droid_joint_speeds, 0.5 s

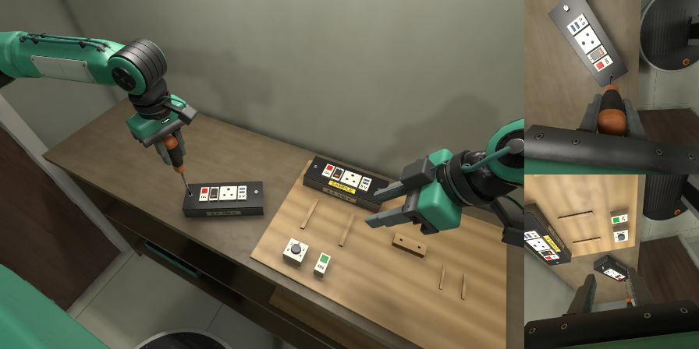R joints 119 74 -110 109 -51 77 123, 507 -322 244, 0 56 -83, -100 1 1, 46. L joints 103 37 -90 117 102 -92 -23, 480 112 202, 0 0 -100, -97 24 0, 29. Torso joints 580. Base. Camera 195 -291 635, 56 34 -76, 48 -88 -4

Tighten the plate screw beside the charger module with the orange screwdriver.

[0.00, 0.00, 0.00, 0.00, 0.00, 0.00, 0.00, 0.58, 0.11, -0.10, -0.04, -0.11, 0.09, 0.01, 0.56, 0.83, 0.001, 0.000, 0.000, 0.000]
